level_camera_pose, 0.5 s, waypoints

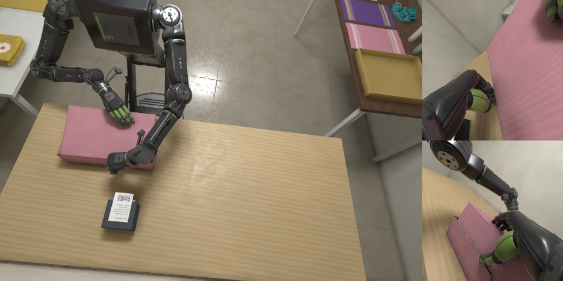R -290 957 553, 41 85 -33, 49 -50 -71, 82, tips 16 -1 124, 21 96 125, 4 95 125, -12 91 121, -28 91 109. L -312 1013 340, -17 99 0, 98 17 1, 0, tips 14 -40 124, 21 -49 125, 4 -49 125, -13 -51 122, -27 -53 109. Base. Camera 1082, 9 90 42, 100 -10 0
R428739388541585467549450429082t500500500i500500500m500500500r500500500l500500500 L422753335483599500598517501000t500500500i500500500m500500500r500500500l500500500 B500500500

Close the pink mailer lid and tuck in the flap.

R427741391535590475552459425096t500491499i500510498m500511500r500514500l500512494 L422753335483599500599517501000t500497498i500500499
